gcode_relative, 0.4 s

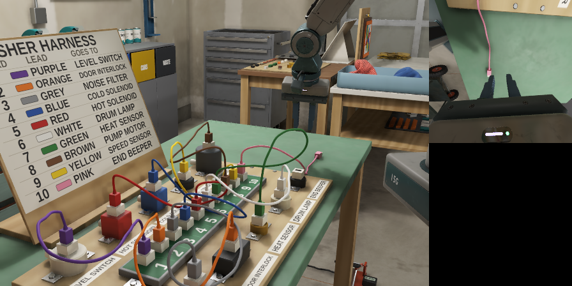R 338 -254 104, -8 -23 -97, 92 -40 2, 26. Base. Camera 672 871 417, -9 -95 -30, -100 9 0

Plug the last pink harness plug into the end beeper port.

G91 G1 X-33.5 Y-5.1 Z-21.3 A-11.4 B6.1 C1.4 S25.8
